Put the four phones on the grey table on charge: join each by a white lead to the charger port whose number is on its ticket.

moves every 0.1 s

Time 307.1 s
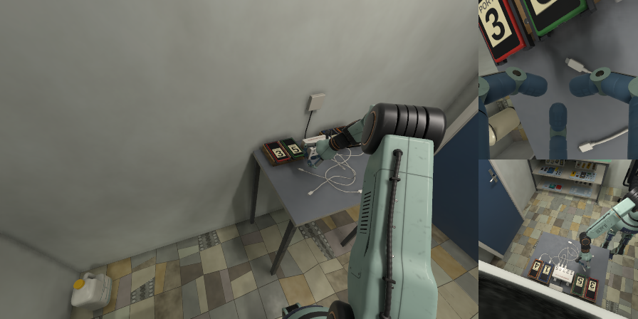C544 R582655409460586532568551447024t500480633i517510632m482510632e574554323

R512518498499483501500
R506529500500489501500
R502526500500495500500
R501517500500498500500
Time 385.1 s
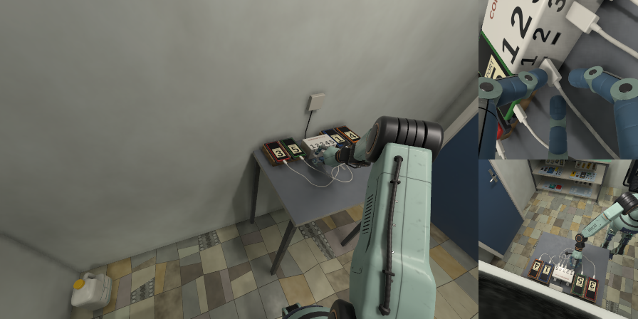C544 R600665422477569569522572434025t500479646i518510647m482510646e581563325

R499498500
Rt500504500i496497500
R500500501t500504500i496498500m504498500
R500500501t500504500
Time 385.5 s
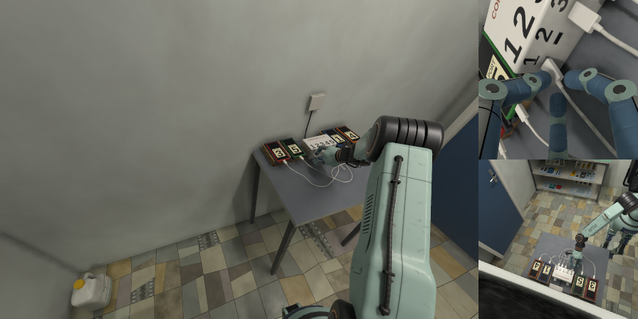C544 R600664422477569569521572434015t500484646i513507647m486508646e580562325

R500500501t500501500i497498499m503499499
R500500502t500505498i492496496m507496497
R501500502t500501500i497499499m502499499
R501500502t500504498i495497497m505497497
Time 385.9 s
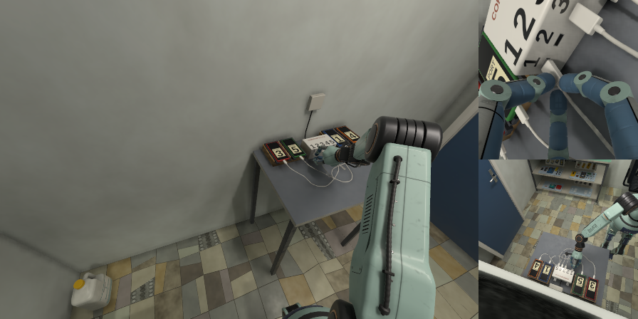C544 R600665422477569568522572434006t500488645i509505645m490506645e581563325

R501500503t500503499i496498498m505497498
R501500503i496497498
R500500504
Ri496497498
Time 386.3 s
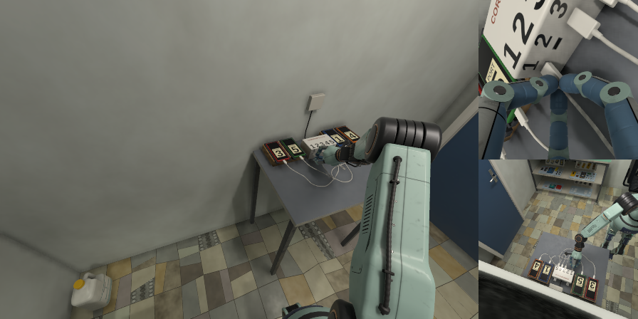C544 R600665423477569568521572434004t500491644i508505645m491506645e581564326

Rt500496502i503501501m498500501
Ri503501501
Ri503501502m498500501
Rt500499501i503500502m498499501
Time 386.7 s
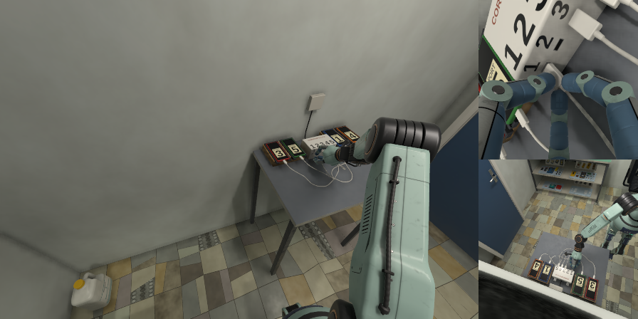C544 R600665423477569568521572434009t500488646i510507646m490507646e581564326

R499500502
R499501503
R499501504
R499500504i499499499m500497500
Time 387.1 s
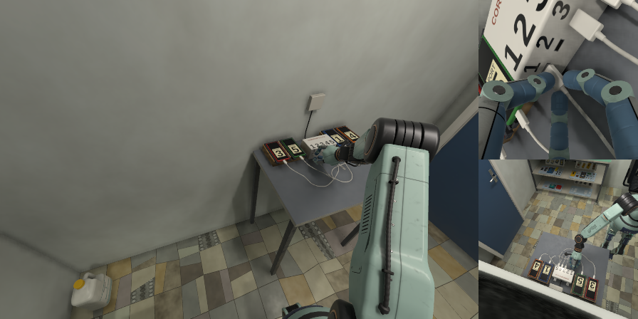C544 R600665424477569568522572434012t500488647i513507648m488509647e581564326

R499500504m500496500
R498501505m501495500
R498501505i498500499m501494499
R499500505m501493499
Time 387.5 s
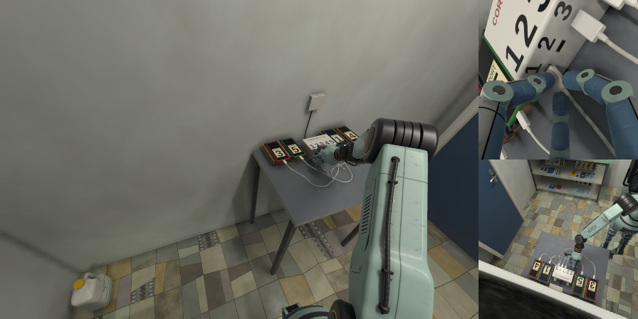C544 R600665425477569568522572434012t500487647i512506647m488510648e581565326

R499500506m502492499
R498501506m502491498
Rm503489498
Rm503488497
Ri498499500m503487497
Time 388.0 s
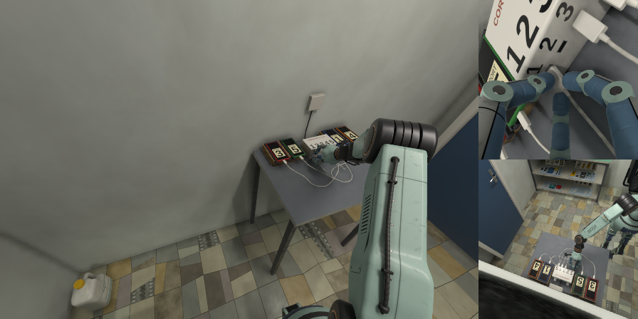C544 R600665425477570568522572434012t500487647i511507647m487511648e580565327

Rm504487497
Rm504486497
Rm504485496
R500501506m505485496
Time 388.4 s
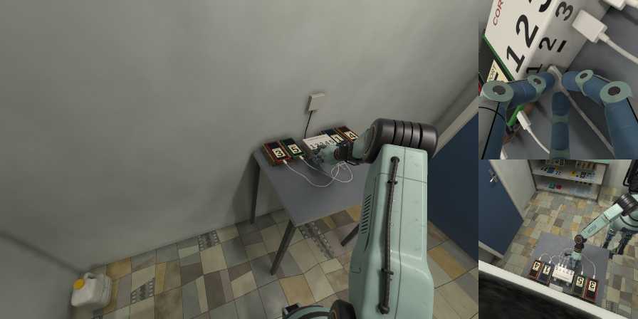C544 R600665425477570568522572434011t500487647i511506647m487510648e580565327

Rm505484495
R500500507i499500499
Rm506484494
R499500507m507483494
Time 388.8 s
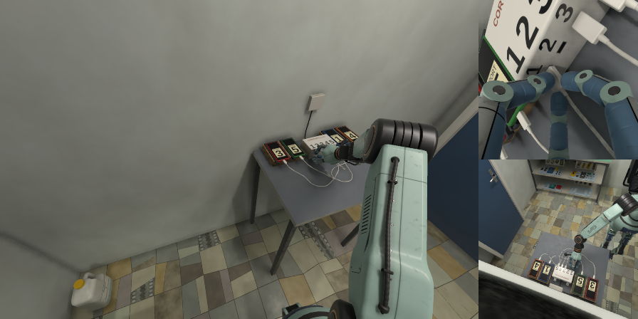C544 R600664425477570568522572434011t500487647i511505646m487508647e581565327

hold
R498501507m507484494
Rm507483494
Rm508483494
Ri498501500
hold
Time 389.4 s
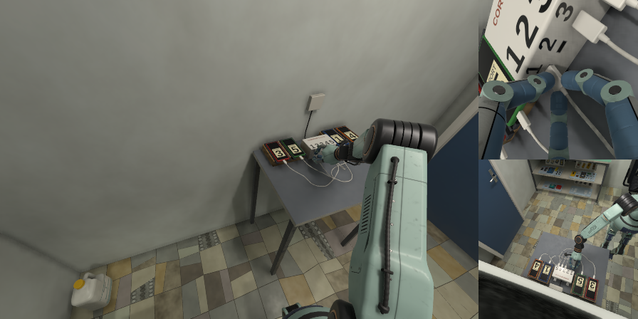C544 R600665425477570568522572434010t500487647i512505647m488508647e581565327

R499500507i498502499m508482493
Ri497502499
R500501507
R500501508
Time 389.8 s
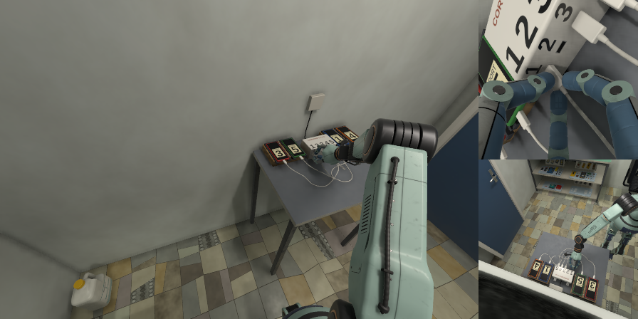C544 R600665425477570568522572434010t500487647i511507646m489507647e581565327

R500501508
hold
hold
R499500508i497500500
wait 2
R499500506
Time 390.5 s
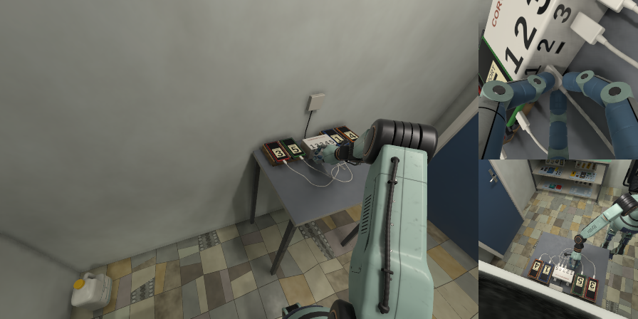C544 R600665425477570568522572434009t500487647i511507647m489506647e581565327

R499500505
R499500504i498499499m508483493
R499500502t500494500i503502499m502486494
R499500502t500493500i506504499m499489494
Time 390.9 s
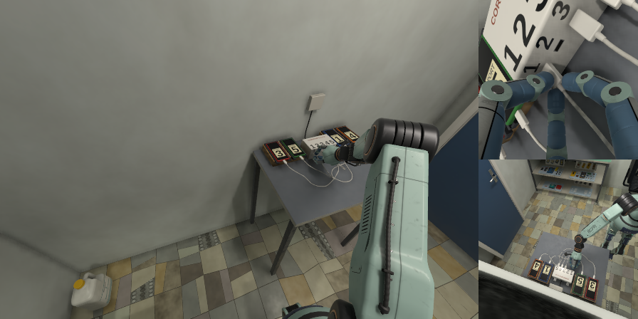C544 R600665424477570568522572434010t500485647i511507646m490502645e581564326

R499500502i507504499m498492495
R500499501t500497500i505502501m496494497
R501499499m496496499
R501499496i501500501m496508503
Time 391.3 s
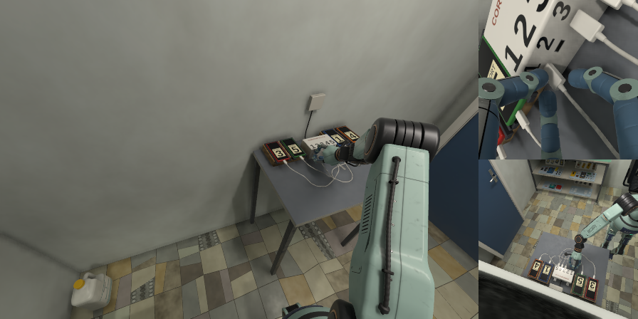C544 R600665424477569568522572434021t500480647i517510647m485496642e581564326

R501499495m496511504
R502498494m497512504
R502496495m499508503
R501494496
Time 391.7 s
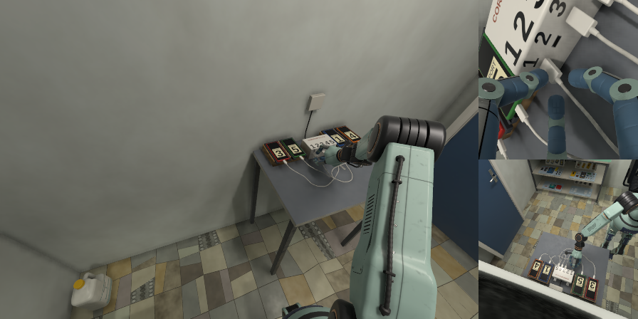C544 R601663421477569569521572434023t500480647i517510647m482509646e581562325

R500495497
R500496499
R500498500
hold
hold
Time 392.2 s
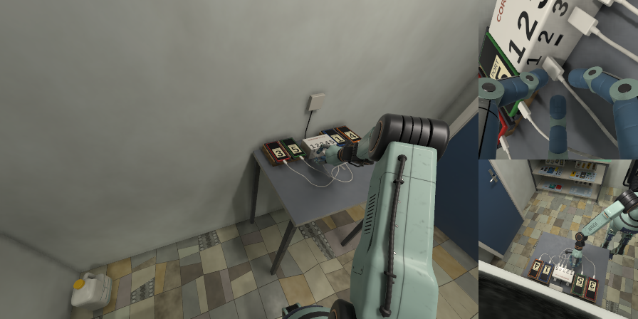C544 R601662421477569569522572434024t500480647i517510647m483510647e581561324

R503495497
R507489494
R517483493
R526480493
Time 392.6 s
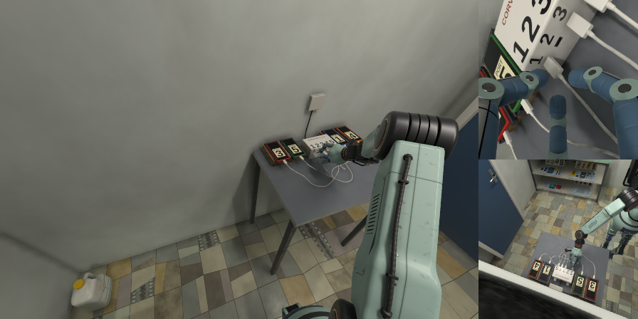C544 R605658419477569569521572434024t500480647i517510647m483510647e582558322

R534482497
R537488501
R529493503
R519496503
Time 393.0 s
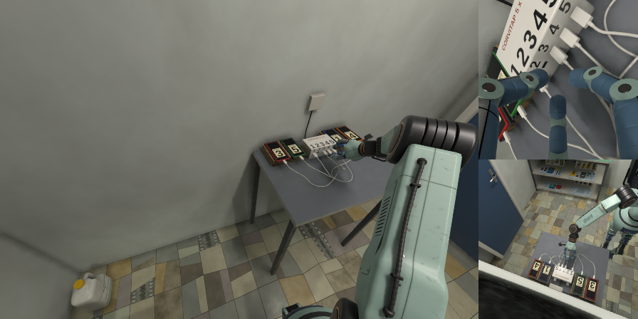C544 R618652418477569568522572434024t500480647i517510647m483510647e588560319

R509498501
hold
hold
hold
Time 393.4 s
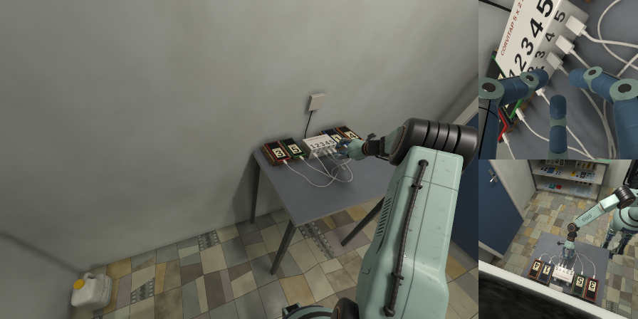C544 R621652418477569568522572434024t500480647i517510647m483510647e590561319

R500502504498500499500t500503499i496497498m504498498
R501504509496500498500t500510496i488493494m513493494
R502508517492500498500t500504499i495497498m506497498
R502512522490500497500t500509496i488493494m512493494
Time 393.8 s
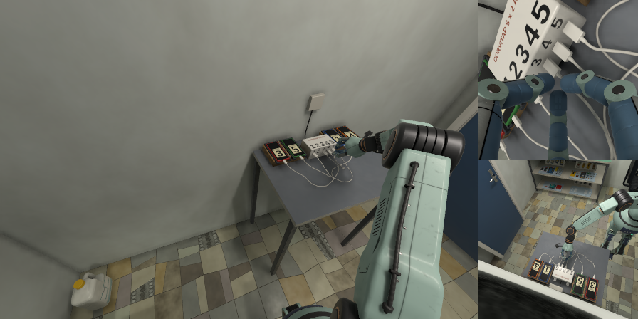C544 R622654423479576562523565428007t500487644i510506643m491505644e590565322

R502516519491501496500t500499501i501501501m499501501
R501516514494501497500t500506498i493496497m507496497
R500513508t500495503i507504504m493504504
R499511504
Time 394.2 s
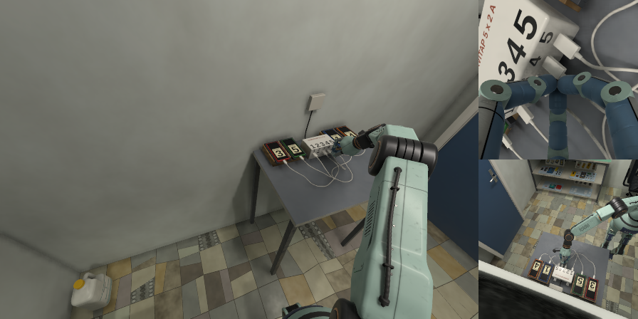C544 R622661428482581556525559423005t500488645i509505644m491505644e590576326

R500506502500500500500
R500502501i503502502
hold
hold
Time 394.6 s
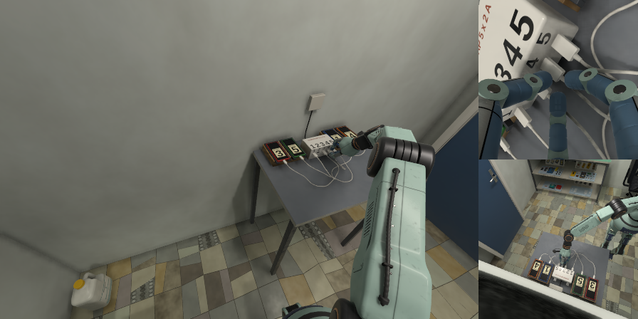C544 R622662429482581556525559423015t500484646i514508647m487507646e590578327

R500503500
R500507501t500501500i499499500m501500500
R500508502t500505498i492496496m507496497
R500506502t500503500i497498500m503499500
